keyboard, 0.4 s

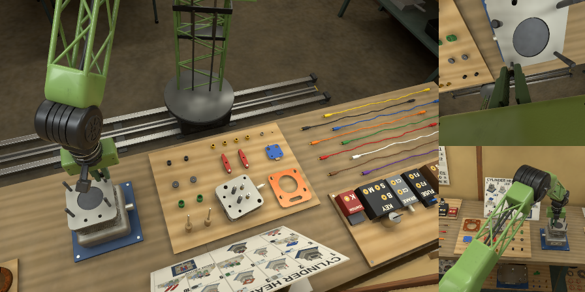R -244 689 316, -1 100 0, -94 0 -34, 11. Base. Camera 864, 8 85 53, 100 -9 0

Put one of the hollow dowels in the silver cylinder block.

> f23 x11
